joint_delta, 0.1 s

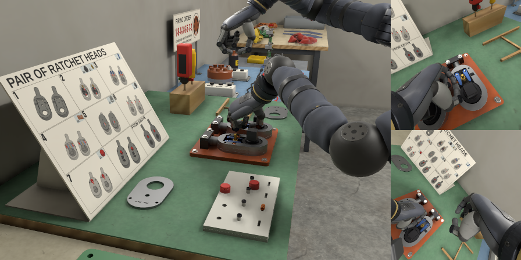R joints 106 68 -85 120 75 -81 53, 502 -280 224, 0 0 -100, 100 -1 0, 4, tips 18 33 107, 18 61 108, 6 44 74, -10 40 66, -21 39 60. L joints 62 -1 -73 89 43 -73 66, 473 -203 33, -22 -28 -94, -91 39 10, 5, tips 18 -33 106, 18 -62 108, 7 -44 74, -10 -40 66, -22 -39 59. Torso joints 681. Base. Camera 681 778 422, -6 -93 -37, -100 6 0

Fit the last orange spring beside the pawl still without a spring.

R500499500500500499501499t500500500i500499500m500500500r500500499l500500500 L516520514532517475491501t500501500i500500500m500500500r500500500l500500500 B500500500
